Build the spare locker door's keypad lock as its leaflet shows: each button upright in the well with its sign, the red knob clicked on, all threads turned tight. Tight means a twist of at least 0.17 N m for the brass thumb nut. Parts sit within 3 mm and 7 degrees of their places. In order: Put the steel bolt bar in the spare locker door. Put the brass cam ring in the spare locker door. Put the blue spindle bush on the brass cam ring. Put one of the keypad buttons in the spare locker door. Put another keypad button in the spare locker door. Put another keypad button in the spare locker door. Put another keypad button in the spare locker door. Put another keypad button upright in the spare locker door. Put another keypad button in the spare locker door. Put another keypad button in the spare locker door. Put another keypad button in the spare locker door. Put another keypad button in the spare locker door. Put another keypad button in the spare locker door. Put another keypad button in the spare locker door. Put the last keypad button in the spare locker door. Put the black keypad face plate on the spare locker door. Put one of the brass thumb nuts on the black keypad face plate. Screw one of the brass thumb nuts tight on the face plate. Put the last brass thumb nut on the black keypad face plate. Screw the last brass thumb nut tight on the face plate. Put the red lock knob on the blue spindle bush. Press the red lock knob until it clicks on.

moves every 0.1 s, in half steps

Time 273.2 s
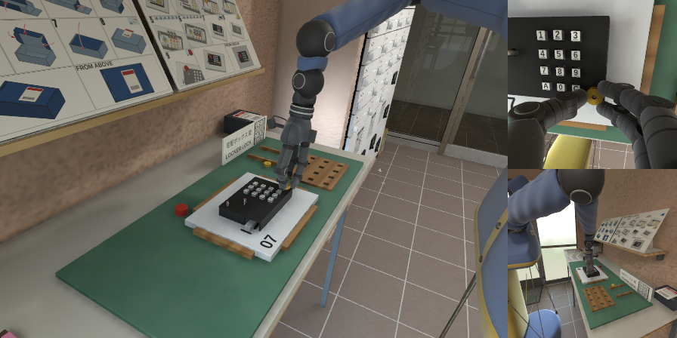C529 R527614445489599488559516579011t500482676i515516677m485517678e614489518

R499498498491596487500
R500498498490596489500e508510502
R500498498490596489500
R500498498491596487500e507510504
R500500498491596487500
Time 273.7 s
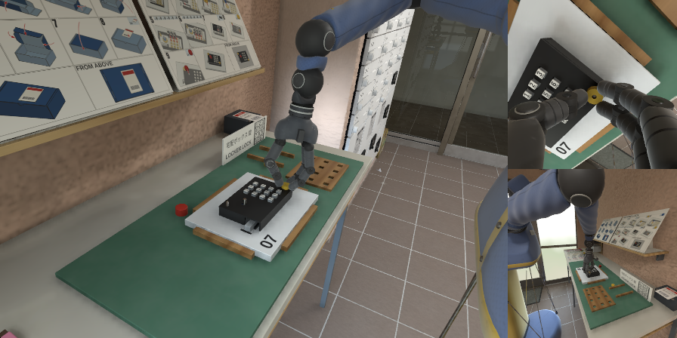C529 R527614446489599488599511500011t500483676i515515677m485516678e614491519

R500500498490596489500e508510502
R500500498490596489500
R501500496488596489500
R501500496488594489500e508512502
R503500497491592487500m500497499
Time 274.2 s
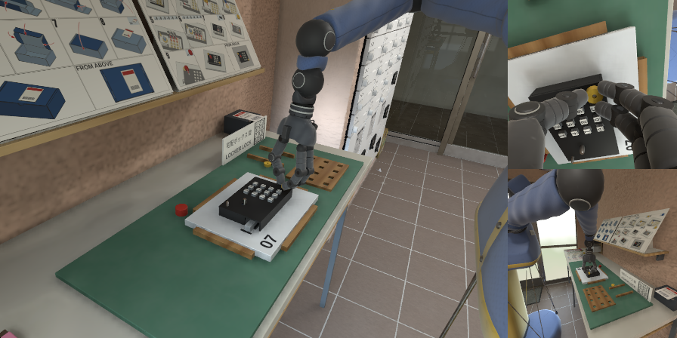C529 R527614446489599488561498421010t500483676i515516678m485514677e616493519

R501500496491592487500
R501502496490592489500e508512502
R503502495490592489500i500494498m500499500
R501500494488592489500
R501502494488592489500e510512502
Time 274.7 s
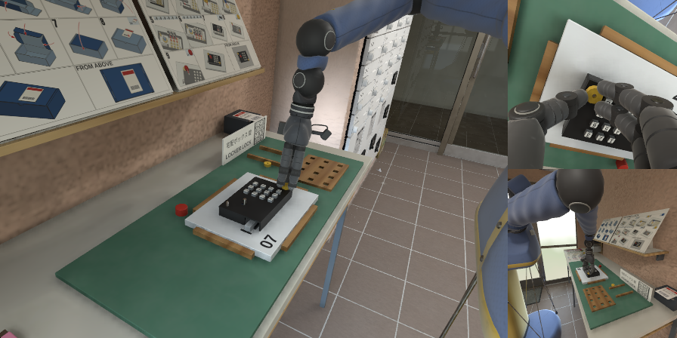C529 R528614446489599489478487403010t500483676i515515678m485514677e616495519

R501502494490592489500
R501502494490592489500e506510501
R501502494490592489500
R499502494490592489500
R499502494488592489500t500505498i500498499m500498499e508510502
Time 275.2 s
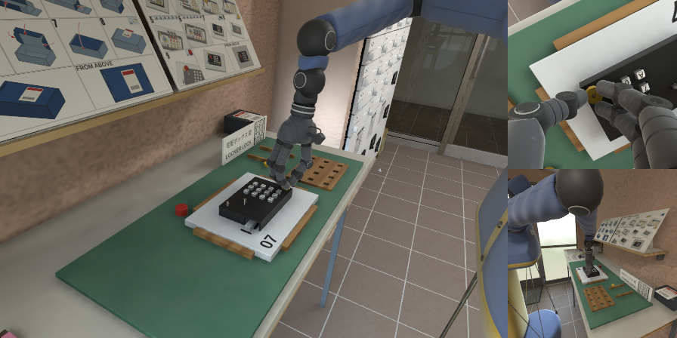C529 R528614446489599489411486456009t500483676i515514677m485514677e617497520

R499502494488592489500
R499502494490592489500t500503499i500500499m500499500
R499502494490592489500i500501500m500500501e506510501
R499502494490594489500t500500499i500504501m500503501
R499500494492576492500t500496500i500507501m500507501
